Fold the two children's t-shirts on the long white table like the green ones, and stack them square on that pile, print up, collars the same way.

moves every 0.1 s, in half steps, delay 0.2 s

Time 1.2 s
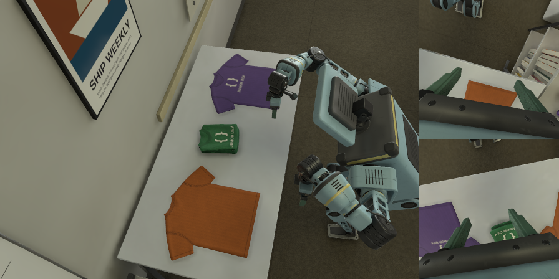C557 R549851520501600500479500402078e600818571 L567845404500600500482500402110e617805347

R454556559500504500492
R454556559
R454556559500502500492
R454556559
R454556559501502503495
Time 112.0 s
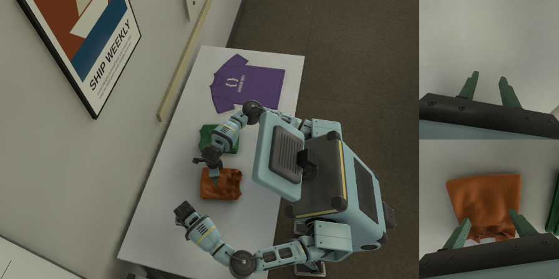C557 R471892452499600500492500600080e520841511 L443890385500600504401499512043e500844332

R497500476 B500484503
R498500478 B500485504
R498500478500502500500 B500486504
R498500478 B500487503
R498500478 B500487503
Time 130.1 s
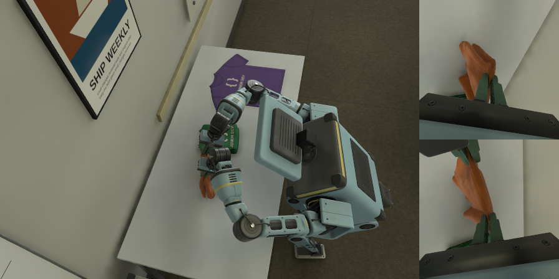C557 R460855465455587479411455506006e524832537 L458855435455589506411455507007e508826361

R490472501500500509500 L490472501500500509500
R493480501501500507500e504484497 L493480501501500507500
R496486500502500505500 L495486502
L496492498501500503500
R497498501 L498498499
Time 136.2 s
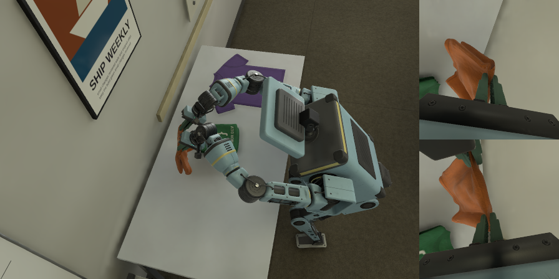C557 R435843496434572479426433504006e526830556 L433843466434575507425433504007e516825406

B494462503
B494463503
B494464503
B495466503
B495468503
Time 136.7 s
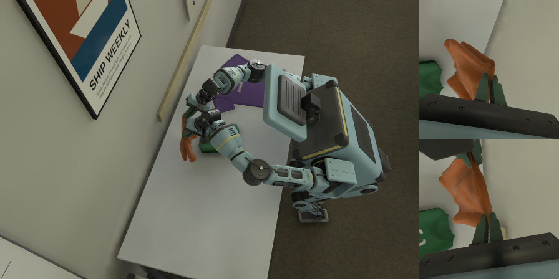C557 R439843512434572478426433504006e528830572 L437843482434575506425433503007e520825422

B495471503
B495473503
B496476502
B497480502
B498484502
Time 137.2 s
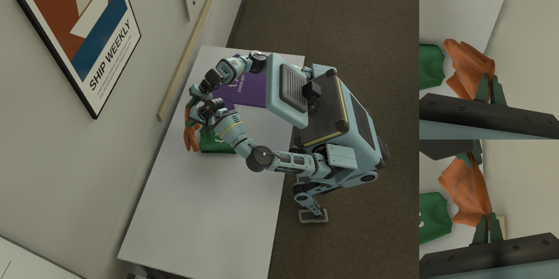C557 R442843527434572478426433503006e531830587 L441843497434575506425433503007e524825437

B498488501
B499492500
B499496500
hold
hold
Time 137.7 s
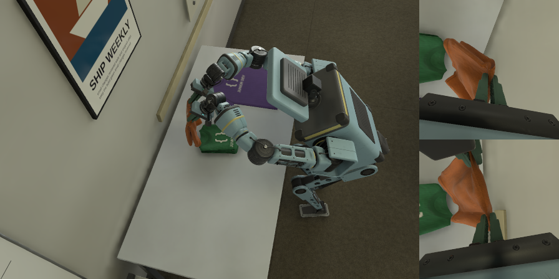C557 R444843534434572477426433503006e532830595 L442843504434575505425433502007e526825445

hold
hold
hold
hold
hold
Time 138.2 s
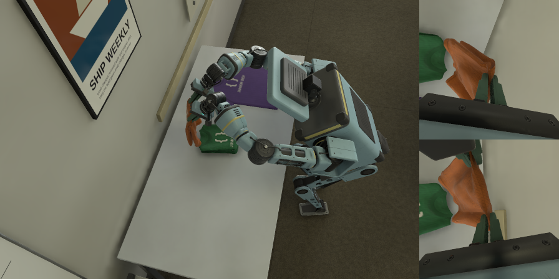C557 R444843534434572477426433502006e532830595 L442843504434575505425434502007e526825445

hold
hold
hold
hold
hold
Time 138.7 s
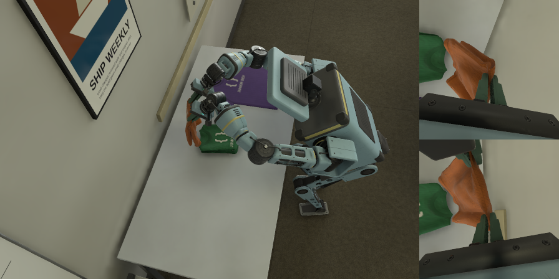C557 R444843534434572477426433502006e532830595 L442843504434575505425434502007e526825445

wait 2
R498502499 L499502502
R497506501 L497506501
R495512502 L495512502
R494516503 L495514502
R492520502 L494518503
R495522502 L496522503
R497526501500502500500 L497526501
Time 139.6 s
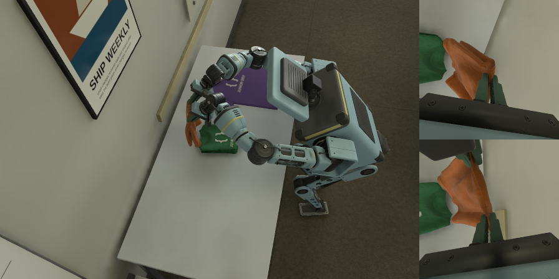C557 R443845534434572477426433502006e532831595 L442845504434575505425434502007e526826445

R500530500 L500528500
R503530499 L502530501501502503500
R504526500 L504528500
R512516499 L513518498500500500500
R519508499 L522508498
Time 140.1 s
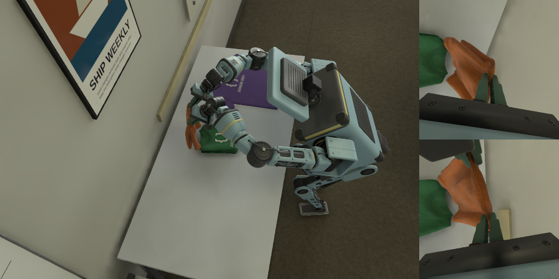C557 R442853534434572478426433503006e531835598 L441853505433574506426433503007e525831443

R528504499 L529502497
R533504497 L533504497
R532506499 L532504499e504492480
R530506498 L529506497
R528510499 L529508497
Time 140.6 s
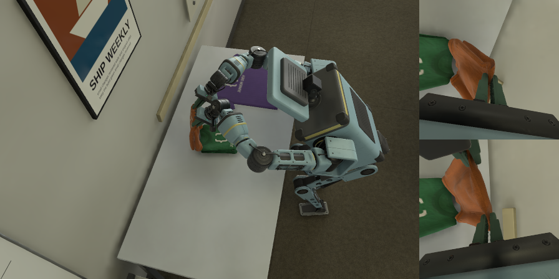C557 R448855534434572478426433503006e533836602 L447855505433574506426433503007e525831438

R526512498 L529514497
R526512498 L526514498
R526514498 L526514498
R525516500 L524514497
R523516499502500501500 L523516499
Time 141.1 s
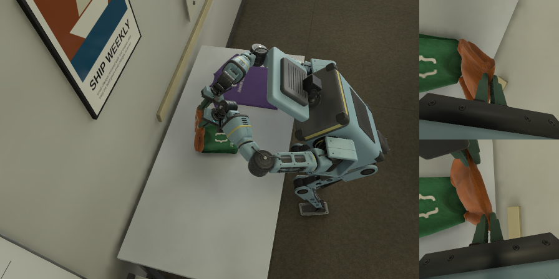C557 R457858534434572478426433503006e535837608 L456858504433574506426433503007e526832433

R522516498 L521518500
R519516499499500502500 L519516499499500502500
R513514500 L514514499
R512512499 L512512499
R508510498502500501500 L509510500502500501500
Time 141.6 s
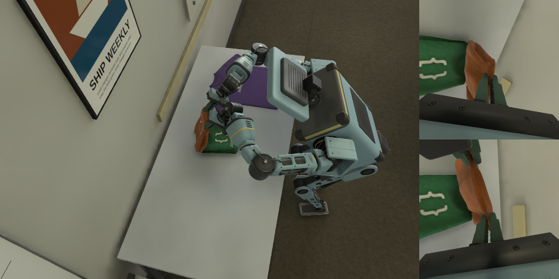C557 R462862534433571478427432503006e536839611 L461862504432573506427432503007e526833430

R505506498 L507508499
R503502499 L503504499
hold
hold
hold
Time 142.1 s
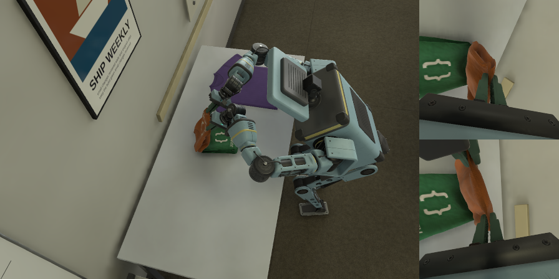C557 R464864534433571479427432503006e536840612 L463864504432573506427432502007e526834429

R500500500
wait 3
R502502501 L503502499
R504504500499500502500 L504504500499500502500
R509508500 L507508499
R512510499 L510510499
R514512499501498503500 L514512499501500503500
R514514499 L517514498
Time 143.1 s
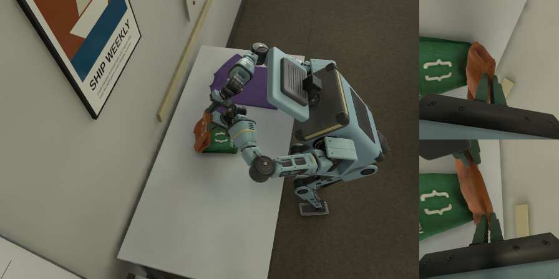C557 R465865534433571478427432503006e536841613 L464865504432573506427431503007e526835428

R518518501501500503500 L519516499e502500492
R521520500 L520518497499500502500e502500492
R522520498501500503500 L522520498500500504500e501502494
R522520498 L522522498e499510493
R521520500500500504500 L522520498501500503500e499510493
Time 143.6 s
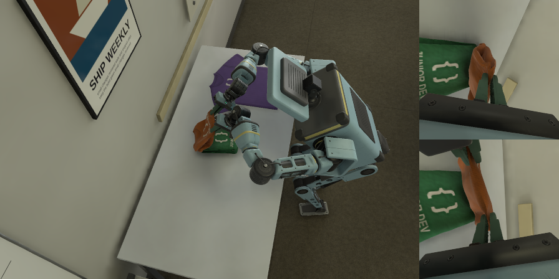C557 R470870534431569478429430502006e538843615 L469870504430571506429430503007e527836426

R521522500 L522522498
R521522500499500502500 L521520500501500503500
R519520499500500504500 L521522500500500504500
R520522497e503506506 L522522498
R522522498501500503500e503504506 L520522497501500503500
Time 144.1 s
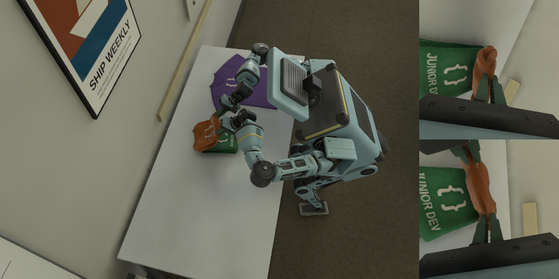C557 R475875533430568478430428503006e538846618 L474875504428570506430428502007e527838424

R521520500500500504500 L520522497501498503500
R521522500 L521522500500500504500
R519522499501500503500 L521520500
R519522499500500504500 L520520497500500504500
R519522499500500504500 L519522499
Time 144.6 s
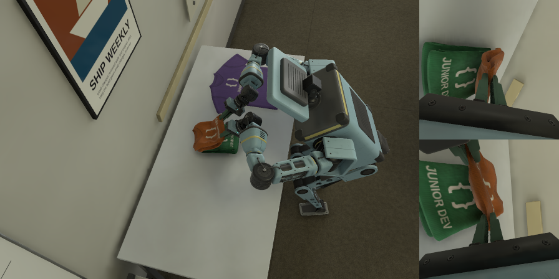C557 R482881533427565478433426503006e539849620 L481881503426567506433426503007e526842423

R521522500500500504500 L521524500500500504500
R519522499502500505500 L519522499500500504500
R519522499 L519520499500500504500e499502502
R519522499500500504500 L519522499500500504500e498508504
R518522501499500506500 L519522499502500505500e498514504
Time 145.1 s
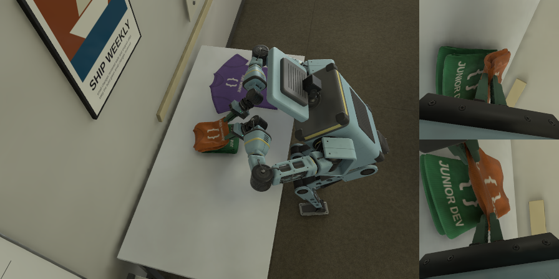C557 R487887533425562478436423502006e540853621 L486887503423564506436423503007e526844423

R516522500502500505500 L517520498502500505500
R514516499502500505500 L514516499500500504500
R513514498500500504500 L513514500500500504500
R509512500500500504500 L509512500
R507508499 L507508499501500503500
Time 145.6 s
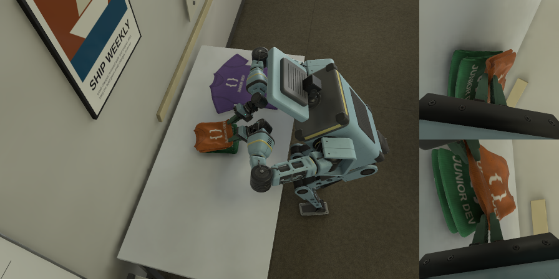C557 R491892533422559478440420502006e540857621 L490892503421561506439420502007e525847424

R504506500 L505506498
L503504499499500502500
hold
R500500500
hold
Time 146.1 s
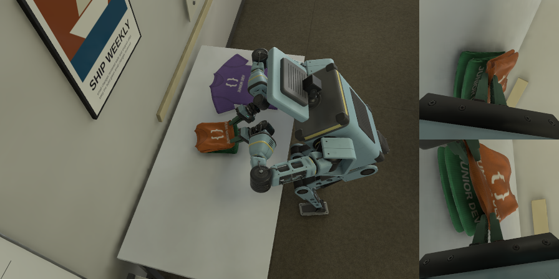C557 R493894533421557478441419502006e540859621 L492894503419559506441419502007e525849424

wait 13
R503498499501500503500 L503498499
R505498498 L503496499501500503500
R510498499501500503500 L504494500
R513496498500500504500 L507496499501498503500
R514496499500500504500 L509496500500498504500
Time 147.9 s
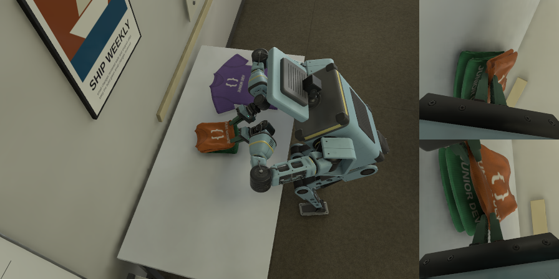C557 R494894533420556478442419502006e540859621 L492894503419558506442418502007e525849424

R514498499500500504500 L509498500502500505500
R514500499502500505500 L507500499
R515502497502500505500e497500496 L507504499500500504500
R514506499500500504500e498498495 L506506501500500504500
R512506499500500504500e499506497 L506506501500500504500
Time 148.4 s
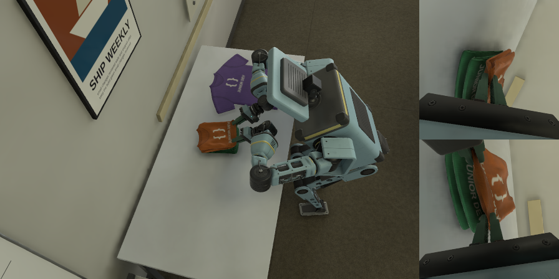C557 R498894532418553479446416501006e540860620 L495893503416554506445416501007e525849425

R507510499502500505500e499514497 L504510500502500505500
R505512498501500507500e499512497 L504512500501500507500
R503510499e499506497 L503510499
R500508500e500502500 L500506500501500503500
L500504500
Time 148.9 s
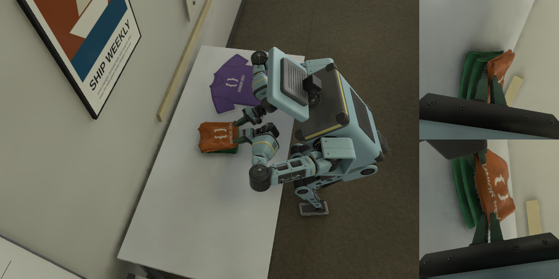C557 R500896532415549479450413502006e540862620 L496896503414550506449414501007e524851426

hold
hold
hold
R500500500499500502500
hold
hold
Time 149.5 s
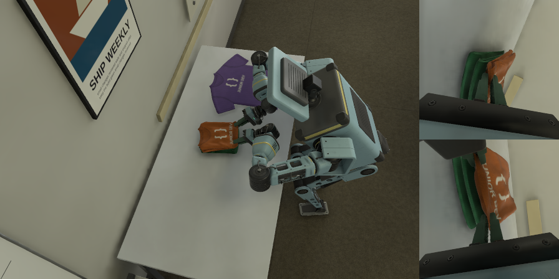C557 R500896532415549479450413502006e540862620 L496896503414550506450413501007e524852426

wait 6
R502498501501500498506 L500498500498500499505
R502496501500500496515 L500498500499500497514
R502496501500500496500 L500496500498500495500
R502498501499500493503 L503498499499500493503
R506498501500500491500 L507498499500502491500
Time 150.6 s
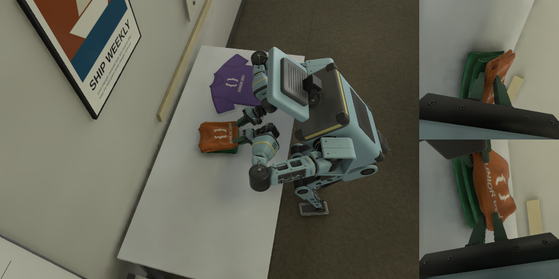C557 R500896532416549479449414502021e540861620 L496896503414551506449414502021e524851426

R512498499499500488500 L512500499499502488500
R516500500499500488500 L514500499498500487500
R518502501499500486500 L519500499499500486500
R516500500499500486500 L522500498499500486500
R514498499499500486500 L522500498499500486500
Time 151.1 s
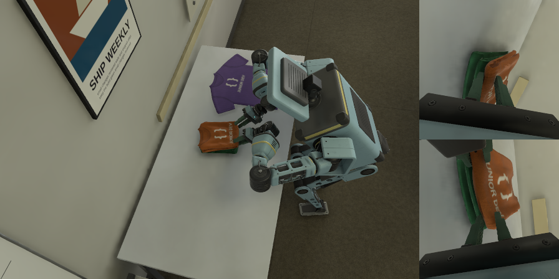C557 R502896532420557479442419502024e540860620 L498896503419559506441419503024e525850425

R513500500500500484500 L520500497499500486500e501490498
R512498502500500484500 L518496496499500486500
R510494503499500486500e503480504 L518494496499500486500
R510490503499500486500 L516492495499500486500
R510490503499500486500 L515490494500500484500
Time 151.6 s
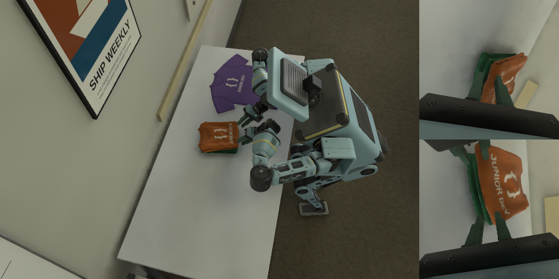C557 R506896532429567478431428502024e540857621 L504895502428569506431428503024e525848424

R508488502499500486500 L512490495500500484500
R505488503500500487500 L508488498498500487500
R503488504499500488500 L504488500499500490500
R503486504499500490500 L501486498500500491500
R503484504500500491503 L500486496500500491503
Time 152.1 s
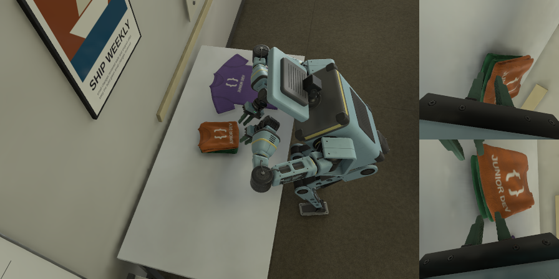C557 R509893533439576478422438503024e541853622 L507893501438579505421438503024e526846423

R503484504500500491500 L500484496500500491500
R501484503500500491500 L500484496499500490500
R500484504500500491500 L498482495498498492500
R500482504499500493500 L498482495499500493500
R497482505498500492500 L497484496499500493500
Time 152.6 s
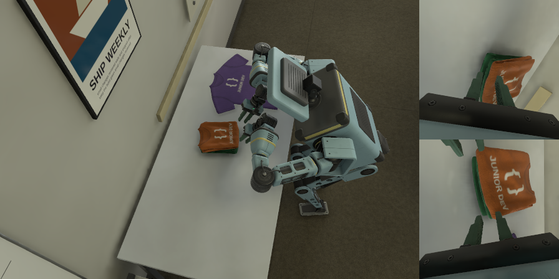C557 R509889534446581478417445503027e542849623 L508889500446584506416445503027e527844421

R498484504499500493500 L497484496499500493500
R498486504501500494500 L497486496499500493500
R496488503500500496500 L497488496
R497492501499500497500 L498492499499500497500
R499494502499500497500 L498494499
